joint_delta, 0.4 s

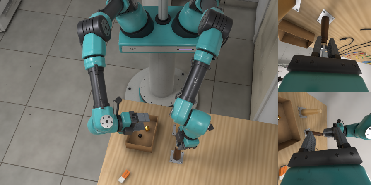R joints -2 54 62 48 85 -23, 704 -79 204, -25 91 -34, -9 33 94, 60. L joints -14 55 67 -7 56 -58, 773 83 141, 6 -26 -96, 97 25 0, 21. Camera 1360 -14 1526, -52 -6 -85, -4 100 -4

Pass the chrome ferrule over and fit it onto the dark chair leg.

L502504504499492499479
